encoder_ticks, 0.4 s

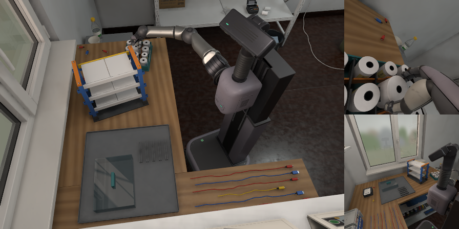R joints 134 91 38 58 -113 -56 49, 367 -710 76, 0 0 -100, 32 -95 0, 53, tips 13 6 105, 20 72 105, 5 72 105, -9 36 47. Torso joints 702. Base. Camera 619 578 1207, -20 -50 -84, -93 37 0
3572,3079,2479,2706,759,1415,2604,53,13,6,105,20,72,105,5,72,105,-9,36,47,702,0,0,2048

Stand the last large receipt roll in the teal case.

3552,3071,2458,2700,780,1445,2617,38,14,24,104,19,62,104,5,62,103,-9,36,47,702,0,0,2048
